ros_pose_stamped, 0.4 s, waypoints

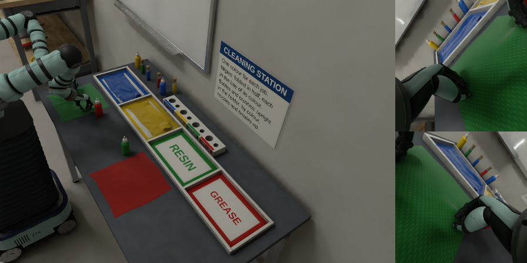R 441 -96 11, 1 0 -100, 100 -2 1, 9, tips 12 30 104, 18 50 106, 3 52 105. L 443 84 10, 0 0 -100, -100 1 0, 12, tips 13 -28 105, 17 -53 106, 3 -52 105. Base. Camera 95 -1402 1066, 47 56 -68, 80 -60 7
right_pose: {position: {x: 0.4412, y: -0.0963, z: 0.0107}, orientation: {x: 0.713, y: 0.701, z: 0.003, w: 0.002}}
right_gripper: {position: 0.0088}
right_thumb: {thumb_x: 0.0123, thumb_y: 0.0296, thumb_z: 0.1044}
right_index: {index_x: 0.0181, index_y: 0.0502, index_z: 0.1056}
right_middle: {middle_x: 0.0030, middle_y: 0.0519, middle_z: 0.1054}
left_pose: {position: {x: 0.4433, y: 0.0838, z: 0.0100}, orientation: {x: -0.703, y: 0.712, z: -0.001, w: 0.001}}
left_gripper: {position: 0.0124}
left_thumb: {thumb_x: 0.0129, thumb_y: -0.0277, thumb_z: 0.1045}
left_index: {index_x: 0.0166, index_y: -0.0533, index_z: 0.1060}
left_middle: {middle_x: 0.0033, middle_y: -0.0520, middle_z: 0.1054}
base: {forward: 0.0000, left: 0.0000, turn_left: 0.000}

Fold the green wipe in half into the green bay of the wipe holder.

right_pose: {position: {x: 0.4412, y: -0.0962, z: 0.0183}, orientation: {x: 0.713, y: 0.701, z: 0.002, w: 0.002}}
right_gripper: {position: 0.0635}
right_thumb: {thumb_x: 0.0124, thumb_y: -0.0007, thumb_z: 0.1045}
right_index: {index_x: 0.0176, index_y: 0.0787, index_z: 0.1055}
right_middle: {middle_x: 0.0037, middle_y: 0.0793, middle_z: 0.1052}
left_pose: {position: {x: 0.4424, y: 0.0840, z: 0.0172}, orientation: {x: -0.703, y: 0.711, z: 0.000, w: 0.001}}
left_gripper: {position: 0.0648}
left_thumb: {thumb_x: 0.0123, thumb_y: 0.0012, thumb_z: 0.1043}
left_index: {index_x: 0.0172, index_y: -0.0795, index_z: 0.1052}
left_middle: {middle_x: 0.0039, middle_y: -0.0793, middle_z: 0.1050}
